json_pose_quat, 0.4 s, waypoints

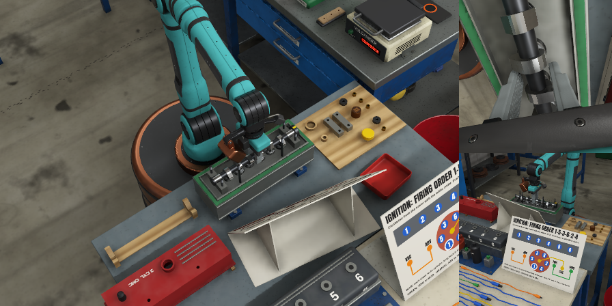R 513 -82 131, 0 0 -100, 100 -5 0, 33. Camera 1324 -681 1553, -49 31 -81, 61 79 -7
{"arm": {"position": [0.513, -0.082, 0.131], "rotation": [0.002, -0.725, -0.689, 0.001], "gripper": 0.033}}

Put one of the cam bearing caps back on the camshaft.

{"arm": {"position": [0.513, -0.070, 0.199]}}
